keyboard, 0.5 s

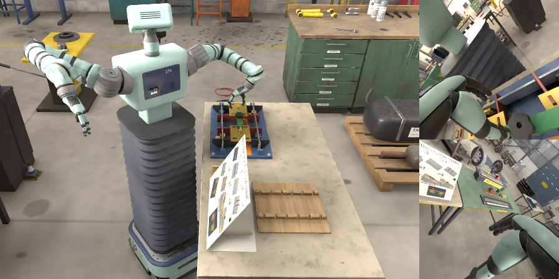R -452 715 1122, 0 100 0, 58 0 -82, 81, tips 13 -10 103, 18 89 104, 3 90 105. L 153 984 1760, 0 100 -1, 95 0 33, 61, tips 13 -3 105, 18 -76 105, 3 -76 105. Base. Camera 1151, 0 57 82, 100 0 0

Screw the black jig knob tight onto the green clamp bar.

R> a1 L> a41 r49 s19 x1
